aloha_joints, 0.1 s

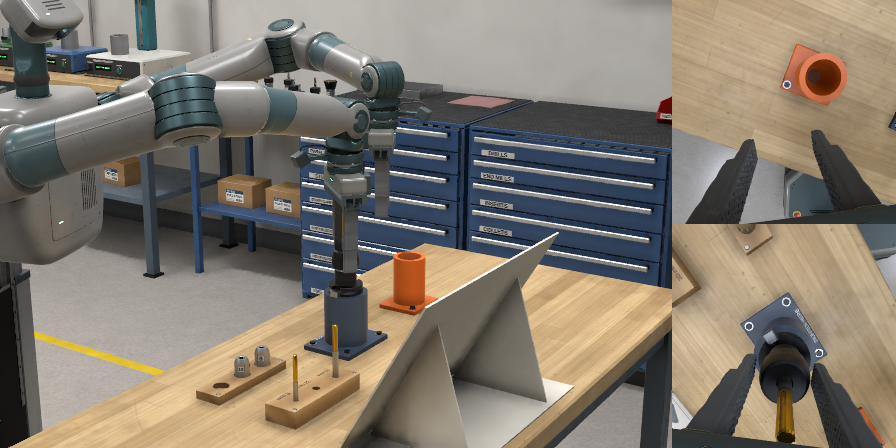R joints 110 8 -111 78 -66 78 34, 652 21 164, 0 0 -100, -50 87 0, 58. L joints 116 42 -116 91 -71 82 -127, 651 304 188, 0 0 -100, 18 -98 0, 58. Torso joints 713. Camera 1177 -1826 792, -27 92 -28, 96 28 -1
[2.032, 0.741, -2.032, 1.586, -1.237, 1.432, -2.216, 0.45, 1.923, 0.134, -1.932, 1.368, -1.160, 1.354, 0.601, 0.45, 0.713]

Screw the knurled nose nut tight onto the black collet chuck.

[2.031, 0.741, -2.032, 1.585, -1.237, 1.431, -2.216, 0.45, 1.885, 0.144, -1.870, 1.365, -1.213, 1.400, 0.008, 0.45, 0.713]
